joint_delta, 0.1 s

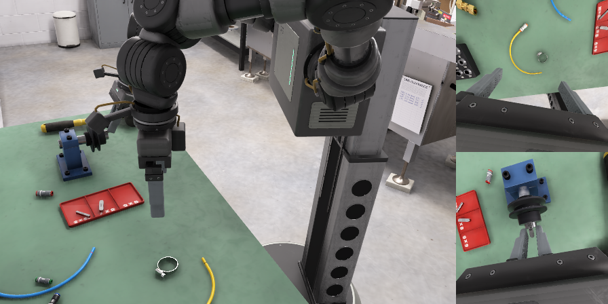R joints 104 7 -110 94 -60 -13 155, 611 -12 104, 44 17 -88, 36 -93 0, 17. L joints -24 134 20 107 -65 34 132, 449 475 248, 0 0 -100, 0 -100 0, 110. Torso joints 712. Camera 407 1024 653, -11 -84 -52, -99 10 4

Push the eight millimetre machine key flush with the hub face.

R509480507453457605484500 L500500500500500501500500
